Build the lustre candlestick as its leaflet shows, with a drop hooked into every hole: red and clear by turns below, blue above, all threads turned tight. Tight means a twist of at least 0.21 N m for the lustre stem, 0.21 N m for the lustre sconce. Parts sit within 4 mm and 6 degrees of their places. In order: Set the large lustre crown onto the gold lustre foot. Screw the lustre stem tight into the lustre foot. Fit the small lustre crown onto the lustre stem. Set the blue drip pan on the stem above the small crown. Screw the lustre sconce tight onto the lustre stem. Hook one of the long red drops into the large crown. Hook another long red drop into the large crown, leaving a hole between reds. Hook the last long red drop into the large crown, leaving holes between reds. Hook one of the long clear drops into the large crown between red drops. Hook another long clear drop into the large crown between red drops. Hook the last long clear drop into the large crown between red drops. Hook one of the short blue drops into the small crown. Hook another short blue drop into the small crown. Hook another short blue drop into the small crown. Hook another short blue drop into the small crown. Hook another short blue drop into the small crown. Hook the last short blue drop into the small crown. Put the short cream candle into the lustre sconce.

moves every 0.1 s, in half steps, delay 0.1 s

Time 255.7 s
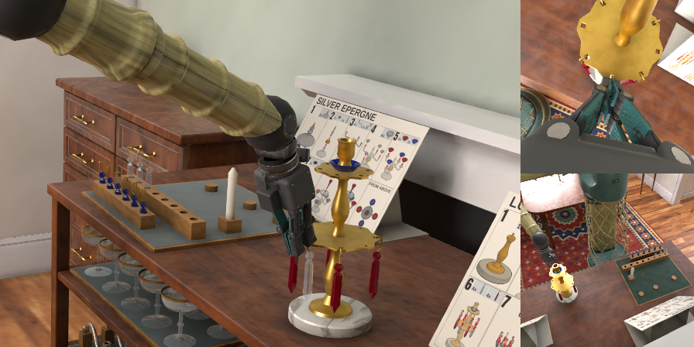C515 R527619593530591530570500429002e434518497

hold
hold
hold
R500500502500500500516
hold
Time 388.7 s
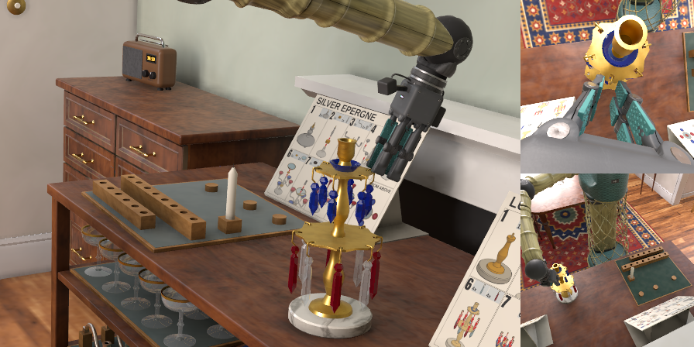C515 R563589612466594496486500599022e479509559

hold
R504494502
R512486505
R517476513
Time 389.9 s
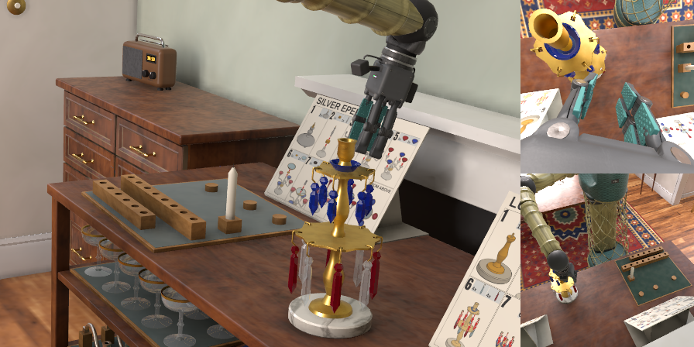C515 R553586638475597495483501599044e480504563

R436522587502498494500
R436524587504496492500
R438524587504496492500
R438522587504498492500
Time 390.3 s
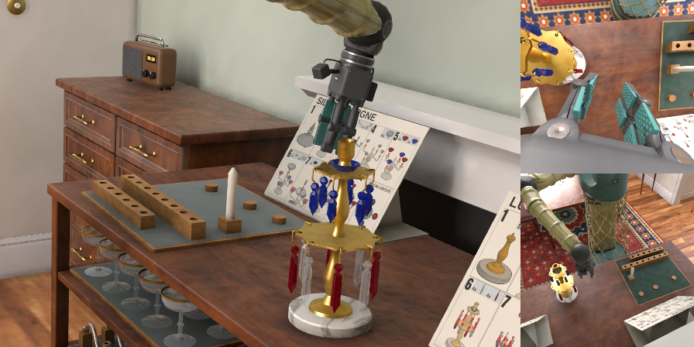C515 R540590657481598496481501598044e481504567

R438524587504498492500
R438524587502496494500
R436522587502496494500
R438522587504496492500
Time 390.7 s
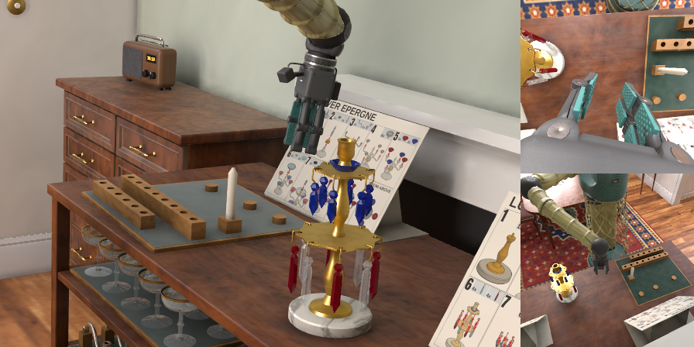C515 R526595676486599496478501598044e483503576

R438524587504498492500
R438524587504498492500
R438524587502496492500
R438524587502496492500
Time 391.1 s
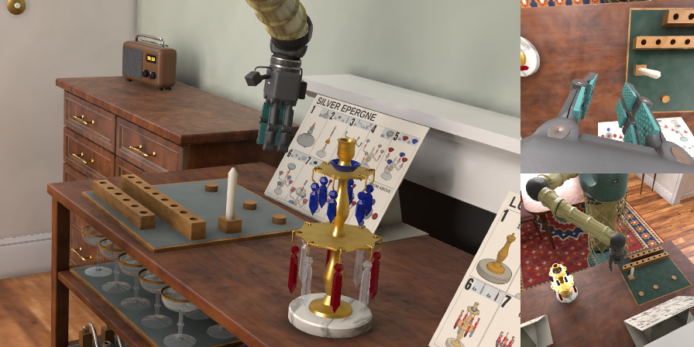C515 R513600695493600498476501597044e485503589

R438526585504496492500
R444530577504496494500
R451536568504498494500
R462540552
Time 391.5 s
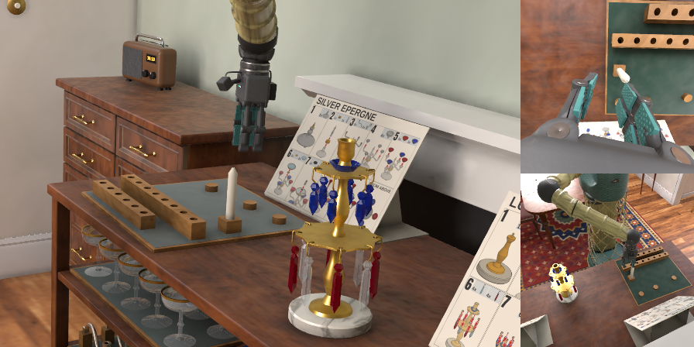C515 R501607713499600499474500597044e486504604

R474540537502498498500
R487532519502498498500
R492522508
hold
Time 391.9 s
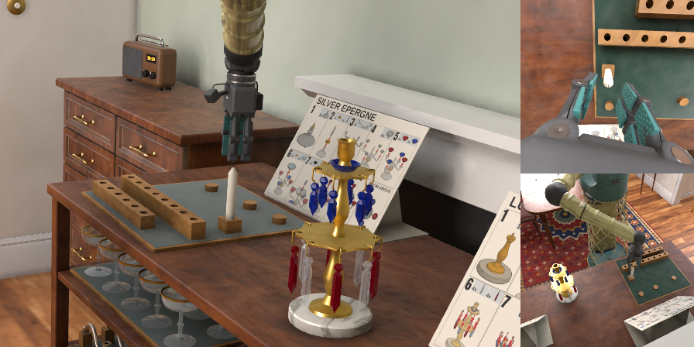C515 R497613718500600500473500596044e486507609

hold
hold
R500502500
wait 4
R500502500
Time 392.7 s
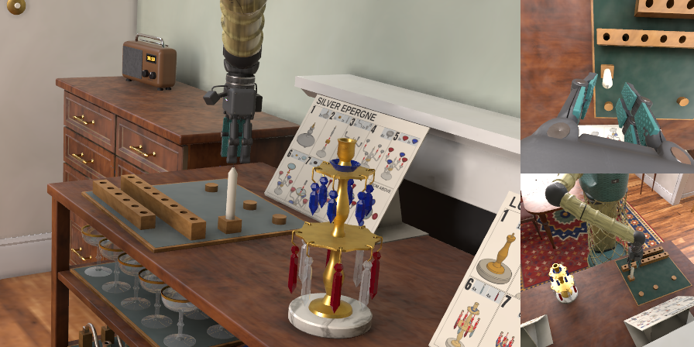C515 R497614718500600500473500596044e486507609

hold
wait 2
R498522500e500510502
R496542500e502522504
R498550500e502524508
